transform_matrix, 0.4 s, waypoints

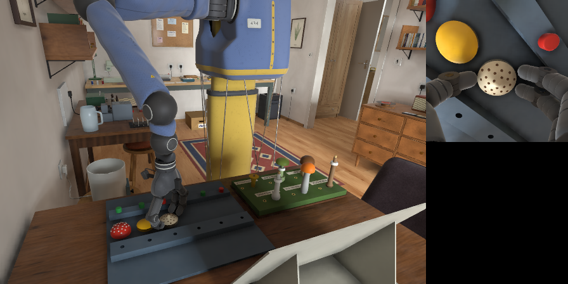R 642 -592 769, 0 1 -100, -68 73 1, 56, tips 0 -40 165, 15 39 166, -15 39 166. Base. Camera 1310 -721 1293, -86 35 -36, 37 93 3
matrix: -0.735 -0.678 -0.003 0.642 -0.678 0.735 0.010 -0.592 -0.005 0.009 -1.000 0.769; gripper: 0.056; thumb: 0.000 -0.040 0.165; index: 0.015 0.039 0.166; middle: -0.015 0.039 0.166
base: 0.000 0.000 0.000

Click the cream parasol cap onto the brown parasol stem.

matrix: -0.735 -0.678 -0.003 0.644 -0.678 0.735 0.010 -0.592 -0.005 0.009 -1.000 0.764; gripper: 0.046; thumb: 0.000 -0.035 0.159; index: 0.015 0.033 0.159; middle: -0.015 0.033 0.160
